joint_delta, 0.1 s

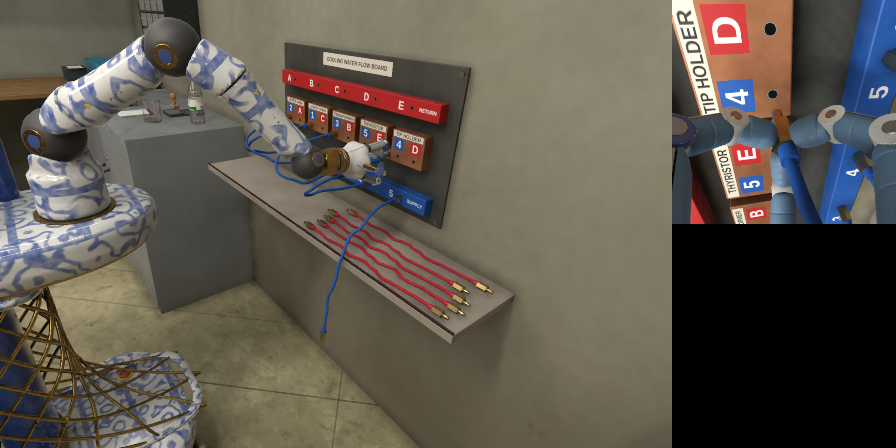R joints 49 52 18 89 -60 -45 -124, 722 -294 994, 98 8 -17, -18 50 -85, 11, tips 0 -14 131, 12 6 131, -12 7 131. Torso joints 514. Base. Camera 7 -992 1314, 56 69 -46, 79 -61 4

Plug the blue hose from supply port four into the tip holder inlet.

R503509509485492502493489t500510493i483491487m517494488 B500500500
